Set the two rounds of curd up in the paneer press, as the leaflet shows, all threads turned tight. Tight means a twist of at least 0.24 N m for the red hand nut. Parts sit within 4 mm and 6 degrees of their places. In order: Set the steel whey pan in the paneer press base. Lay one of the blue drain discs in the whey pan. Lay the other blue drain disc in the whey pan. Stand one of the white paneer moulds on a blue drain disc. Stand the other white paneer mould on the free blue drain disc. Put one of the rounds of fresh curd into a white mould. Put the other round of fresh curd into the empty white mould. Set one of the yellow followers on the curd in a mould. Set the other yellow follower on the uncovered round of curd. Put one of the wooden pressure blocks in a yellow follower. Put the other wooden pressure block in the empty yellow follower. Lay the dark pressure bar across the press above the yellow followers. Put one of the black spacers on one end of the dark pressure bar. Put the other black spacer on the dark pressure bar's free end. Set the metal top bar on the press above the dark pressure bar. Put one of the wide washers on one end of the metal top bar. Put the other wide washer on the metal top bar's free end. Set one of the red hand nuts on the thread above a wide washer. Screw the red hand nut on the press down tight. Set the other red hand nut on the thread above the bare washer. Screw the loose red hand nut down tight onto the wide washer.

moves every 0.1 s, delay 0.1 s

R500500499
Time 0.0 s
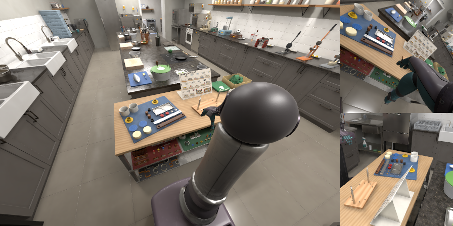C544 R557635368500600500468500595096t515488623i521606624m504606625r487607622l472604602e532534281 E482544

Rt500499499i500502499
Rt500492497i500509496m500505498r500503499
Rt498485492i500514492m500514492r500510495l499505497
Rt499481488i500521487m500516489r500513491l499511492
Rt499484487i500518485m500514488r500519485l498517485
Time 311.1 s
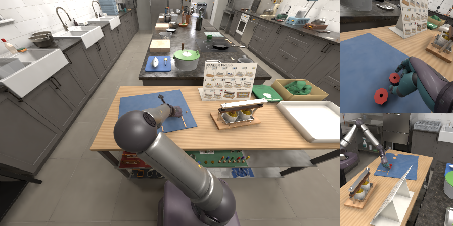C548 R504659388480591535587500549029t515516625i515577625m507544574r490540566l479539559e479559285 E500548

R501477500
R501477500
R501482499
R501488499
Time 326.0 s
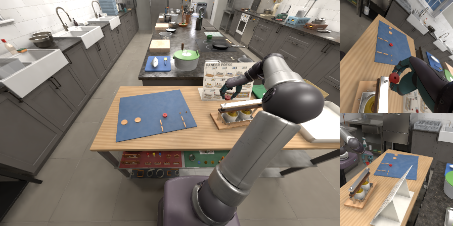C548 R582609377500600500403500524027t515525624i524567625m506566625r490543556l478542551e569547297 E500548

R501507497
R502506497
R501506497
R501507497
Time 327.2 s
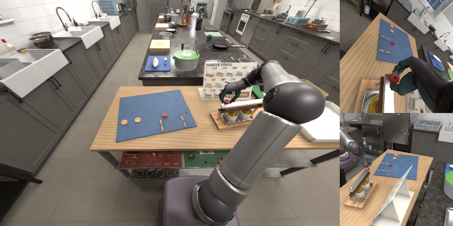C548 R583616376500600500403500524027t515525624i524567625m506566625r490543556l478542551e570547297 E500548

R500506499
R500505499
hold
R499502499
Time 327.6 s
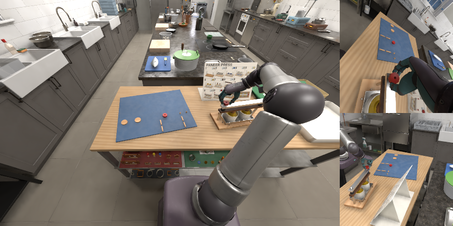C548 R583618376500600500403500524027t515525624i524567625m506566625r490543556l478542551e570548297 E500548

hold
hold
R500499499
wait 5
R500500499500523500500
R500500499500545499500
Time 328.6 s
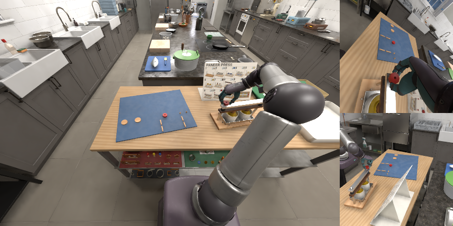C548 R583618376500600500403500524027t515524624i524567625m506566625r490543556l478542551e570548297 E500548

R500499499500564499500
R501499499500571500500
R501499498501573500500
R501499498501572500500
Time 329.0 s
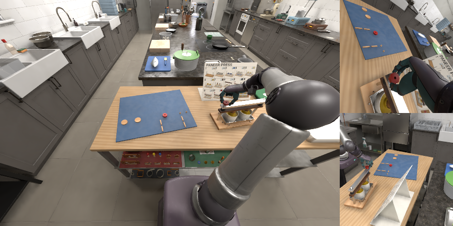C548 R583618376501600499431501572027t515524624i524567625m506565625r490543556l478542551e561540288 E500548

R501499497502566500500
R500499497501558499500
R500500497501551499500
R500500498501547499500
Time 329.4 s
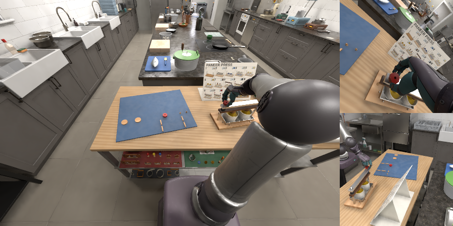C548 R584618376500600499491501600027t515525624i524567625m506566625r490543556l478542551e547534277 E500548

R500500498501544499500
R500499498501543500500
R499500498500545500500
R500500498500548499500
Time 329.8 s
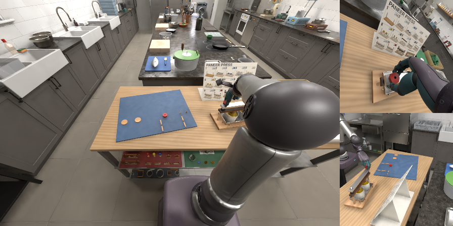C548 R584618375500600500547500588027t515525624i524567625m506566625r490543556l478542551e540533275 E500548

R500499498500551499500
R500499498500556498500
R500499498499563499500
R500499498499569499500t504518496i498488497
